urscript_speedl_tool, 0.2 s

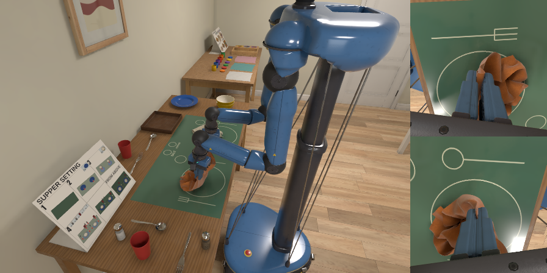R 19 816 1075, -6 100 1, 100 6 -1, 3. L -36 815 859, -6 100 2, -88 -6 46, 10. Base. Camera 1719, 0 56 83, 100 1 0

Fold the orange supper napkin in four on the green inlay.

speedl(in_tool([0.033, -0.033, -0.116, 0.27, 0.02, 0.17]), a=5) # right
rq_move(255) # right
speedl(in_tool([0.000, 0.043, -0.116, -0.27, 0.03, -0.12]), a=5) # left
rq_move(241) # left
set_base([0.000, 0.000, 0.00])
